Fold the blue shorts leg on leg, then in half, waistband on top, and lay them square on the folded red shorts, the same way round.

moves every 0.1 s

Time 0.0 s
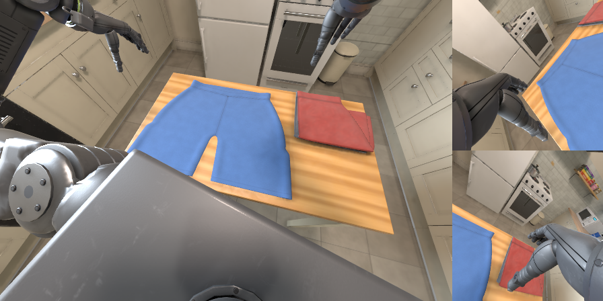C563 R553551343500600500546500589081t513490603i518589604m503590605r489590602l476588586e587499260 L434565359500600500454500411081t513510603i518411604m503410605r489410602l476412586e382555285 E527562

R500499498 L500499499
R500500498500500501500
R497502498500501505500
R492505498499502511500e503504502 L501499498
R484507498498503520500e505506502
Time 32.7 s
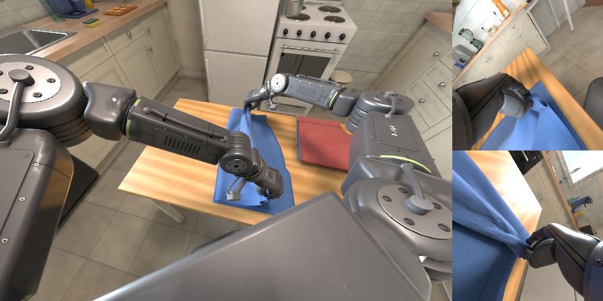C555 R530622397504596526404496528000t516544599i518556606m501549604r490545602l476546592e589562320 L529610288501600500401501517000t515459601i517448606m504450605r490456602l477455592e439534292 E478555

R504506497 L516524494e512533507
R503505498 L515523495e510535506
R503505498 L512522495e508534504
R502505498500499500500 L510520496i499529486e505535503
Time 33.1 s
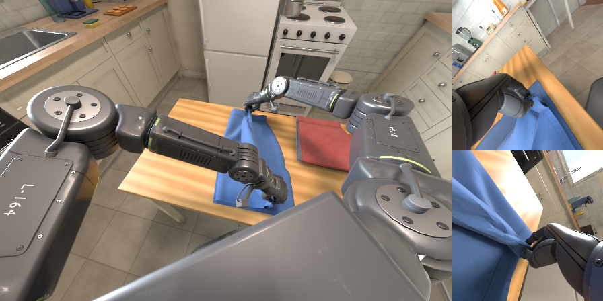C555 R531624397504596526404496528000t516544599i519556606m501549604r490545602l476546592e590563320 L534618287501600500401501517000t515459601i517448606m504450605r490456602l477455592e442544294 E478555

R502505498500498500500e498504501 L508519496e504532501
R502504499500497500500 L507516497e503529500
R502504499500497501500 L505515497m500513494e503525499
R501503498500496501500 L504514498e502521499
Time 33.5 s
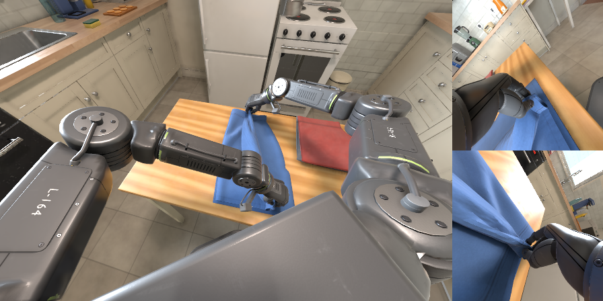C555 R532626396502597526403496525000t516544599i519556606m501549604r490545602l476546592e589564320 L536624287501600500401501517000t515460601i517448606m502451605r490456602l477455592e443555294 E478555

R501502498 L503512498r500501500e502519499
R501502498500497500500 L502511498t505469478l500501500e502517499
R501501499 Lr500501500e501512499
R500500499 Li499530486m503512494
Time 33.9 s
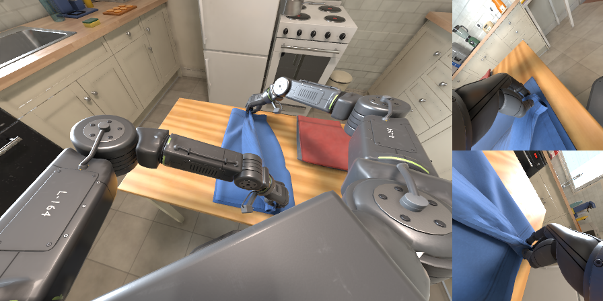C555 R532626396501597526402495522000t516544599i518556606m501549604r490545602l476546592e589565319 L537626286501600500401501517000t515459601i517447606m501452605r490457602l477456592e444559294 E478555

Lt505469477i499530485r500501500
hold
Li498531485r500501500l500501500
hold
L499500497e498505499
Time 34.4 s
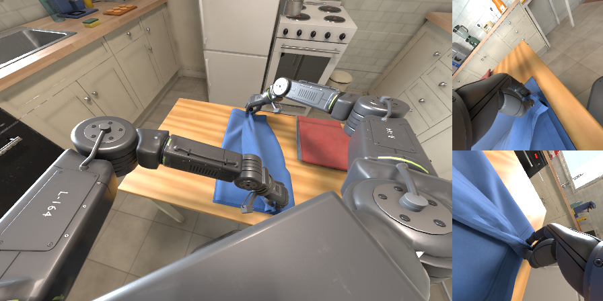C555 R532626396501597526402495521000t516544599i518556606m501549604r490545602l476546592e589565320 L537627286501600500401501516000t516459601i519447607m503452605r490458602l477457592e444560294 E478555

R500499497 L499500495m501513493e498507499
L499500493e497511498
R500499496 L499500493e497512498
L500500494e497514497
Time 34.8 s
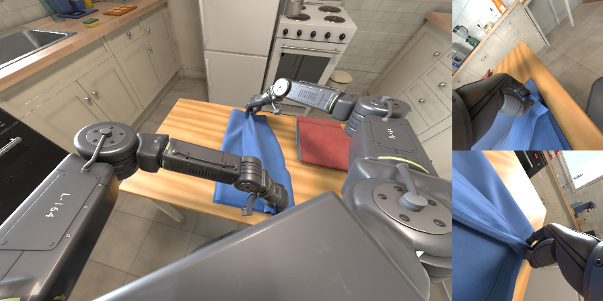C555 R532627396501597526402495522000t516544599i518556606m501549604r490545602l476546592e589565319 L537627285501600500401501516000t516459601i519447607m502452605r490458602l477457592e443562293 E478555

L500500495e497514497
Rt502521487i498474490m502491496 Lt503471480i497529486m502512494l500499500e498510498
Rt501517490i498477491m502492496 Lt500484492i498520492m502507497r500498500l500497500
R500499499501500500500t500514492i498478492m502493497r500501500l500501500 Lt497506501i499505497m501498499r500492500l500491500
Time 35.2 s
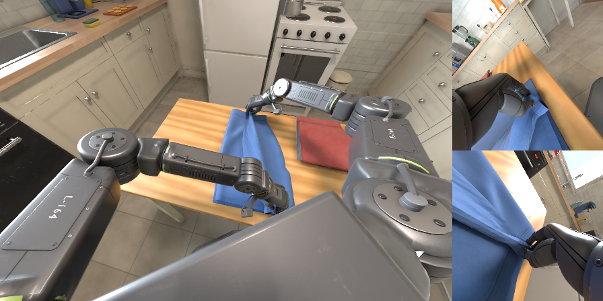C555 R532627395501597526402495521000t516543599i517556606m502549605r490545602l476546592e590565319 L537627284501600500401501516000t516459601i518447607m504452606r490457602l477455592e442566293 E478555

Rt499503499i499485496m502497499r500504500l500504500 L499499498t497514503i499501498m500496500r500490500e498507498
Rt497489504i501493499m502501500r500507500l501505500 Lt496516503e498508498
R499498499500500500500t497484505i501496499m501503500r500507500l501505500 Lt497514502m500497500l500496500
Rt496483505i500496499l500505500 Lt499505501m500499500
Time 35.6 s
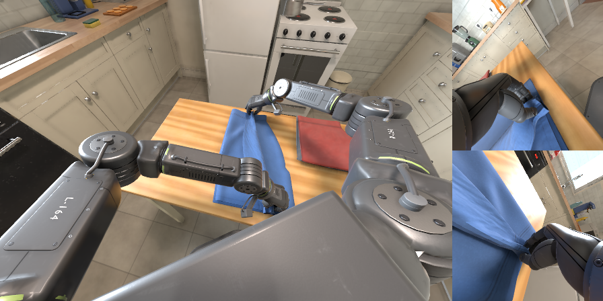C555 R532627396501596527402495521008t514531604i518552606m503551605r490551602l477552592e590565319 L537627284501600500401501517015t512475604i518449605m503448605r490448602l476447592e441568292 E478555

Rt497487502i500498499m500502500 Lt500500501
Rt499495501i500499500m500501500 Lt500497500i500499500r500501500l500501500
Rt500501499i500501500 Lt501493498i500502499m500502499r500505500l500505500
Rt500499499i500505500m500504500r500504500l500504500 Li500502500m500501500r500504500l500504500
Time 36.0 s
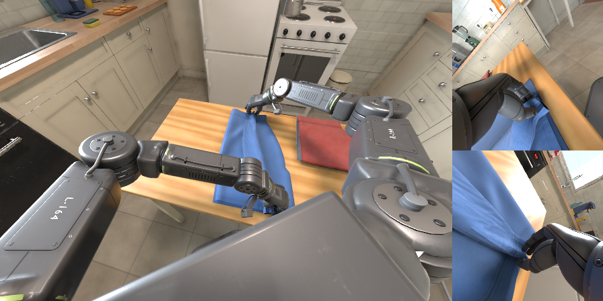C555 R532626396501596526402495521015t512525605i518552605m503552605r490553602l476554592e590565319 L537627284501600500401501516010t513471604i518449605m503449605r490450602l476449592e441568292 E478555

Lt500500499i500499500m500499500r500499500l500499500e499507498
Rt500498500 Lt500506501i500495501m500496501r500494500l500493500
Lt499508501m500495500r500492500l501493500
Ll501494500
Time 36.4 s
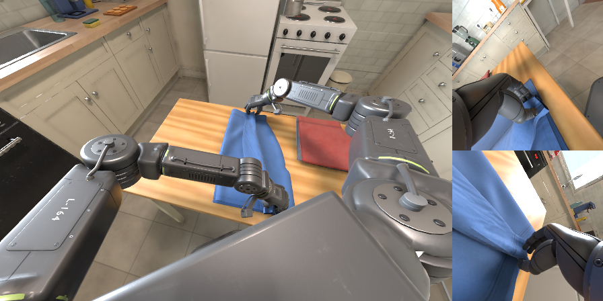C555 R532627396501596526402495521021t512523604i518556605m503556605r490557602l476558592e590565319 L537627284501600500401501517018t513476604i518445605m503445605r490445602l477444592e441570292 E478555

Li500498500
Rt500496500i500504500m500504500r500504500l500504500 Lt500505500i500495500m500495500r500495500l500494500e500504499
Le499508498
hold
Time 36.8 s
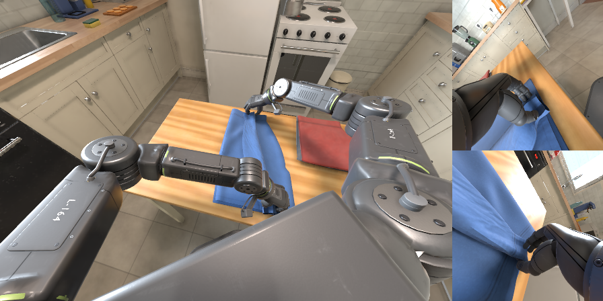C555 R532626396501596526402495521027t512520604i518559605m503559605r490560602l476561592e590565319 L537627284501600500401501516027t512480604i518441605m503440605r490440602l477438592e441570291 E478555

hold
hold
hold
Rt500495500i500505500m500505500r500505500l501505500 L499499499t500505500i500496500m500496500r500496500l500496500e500503499
R499498498 Le499508497
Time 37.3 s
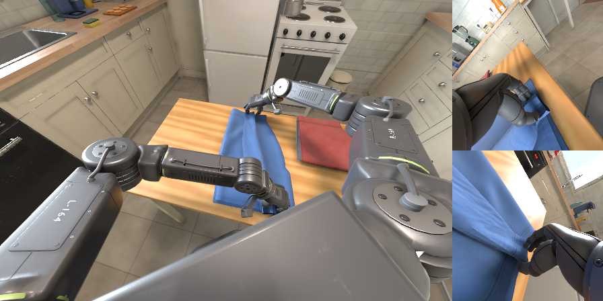C555 R532626396501596526402495521033t512517604i518562605m503562605r490563602l477564592e590565319 L537627284501600500401501516033t512483604i518438605m503438605r490438602l477436592e441572291 E478555

Li500496500
Rm500501500r500501500
Rt501496500i500504500m500504500r500504500l500504500 L500499499t500505500i500495500m500495500r500495500l500495500e500506498
R499499499t501496500i500504500 L500498499e500507498
